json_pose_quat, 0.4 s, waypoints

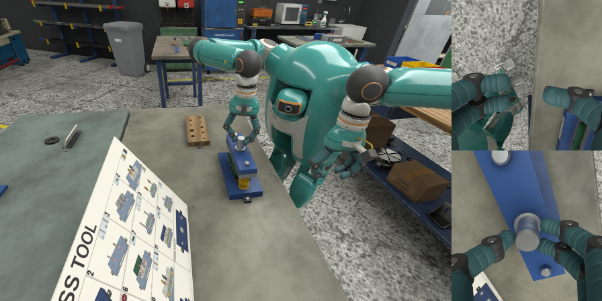R 399 41 157, 2 -1 -100, -73 68 -2, 23, tips 0 -20 145, 12 22 146, -12 18 145. L 348 330 176, 0 0 -100, 89 -45 0, 30, tips 0 24 130, 12 -23 131, -12 -23 131. Base. Camera 834 517 553, -51 -65 -57, -80 60 3
{"right": {"position": [0.399, 0.041, 0.157], "rotation": [0.006, -0.400, 0.917, -0.007], "gripper": 0.023, "thumb": [0.000, -0.020, 0.145], "index": [0.012, 0.022, 0.146], "middle": [-0.012, 0.018, 0.145]}, "left": {"position": [0.348, 0.330, 0.176], "rotation": [0.001, 0.851, 0.526, -0.003], "gripper": 0.030, "thumb": [0.000, 0.024, 0.130], "index": [0.012, -0.023, 0.131], "middle": [-0.012, -0.023, 0.131]}, "base": [0.000, 0.000, 0.000]}

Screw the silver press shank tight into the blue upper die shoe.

{"right": {"position": [0.400, 0.043, 0.157], "rotation": [0.001, -0.747, 0.665, -0.008], "thumb": [0.000, -0.019, 0.144], "index": [0.012, 0.022, 0.147], "middle": [-0.012, 0.016, 0.145]}, "left": {"rotation": [0.001, 0.850, 0.526, -0.006], "middle": [-0.012, -0.024, 0.131]}}
